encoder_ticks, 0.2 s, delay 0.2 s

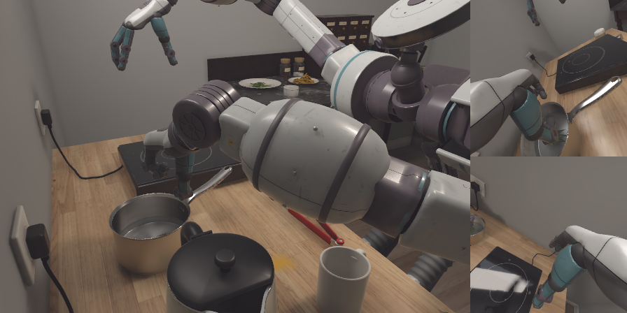R joints 14 128 37 99 107 -62 33, 741 -368 324, 0 0 -100, 100 0 0, 119, tips 21 -14 152, 30 130 154, 6 130 155. L joints 126 38 -77 94 103 -55 -16, 804 -8 134, 10 -19 -98, -35 91 -21, 33, tips 23 -21 138, 23 -95 140, 9 -54 93. Torso joints 315. Camera 937 610 489, -38 -82 -43, -90 43 -1
2207,3499,2470,3173,3265,1338,2426,119,21,-14,152,30,130,154,6,130,155,3477,2484,1167,3112,3221,1419,1861,33,23,-21,138,23,-95,140,9,-54,93,315

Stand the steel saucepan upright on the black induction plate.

2202,3500,2469,3173,3264,1341,2427,119,21,-14,152,30,130,154,6,130,155,3380,2555,1216,3248,3253,1576,1904,33,23,-22,138,24,-95,140,9,-54,93,317
